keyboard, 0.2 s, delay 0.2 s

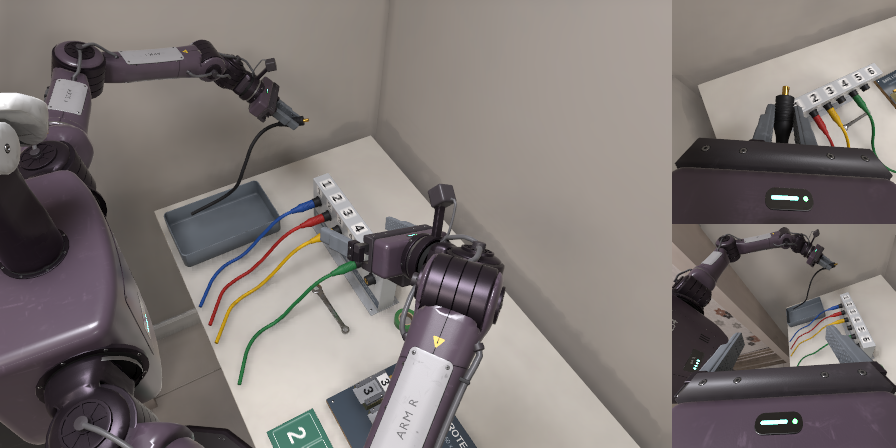R 52 614 498, -56 44 70, 83 33 46, 110. L -90 911 1105, 74 67 -5, -5 -2 -100, 23. Base. Camera 2064, 2 77 64, 100 -2 0

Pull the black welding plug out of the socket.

L> x23
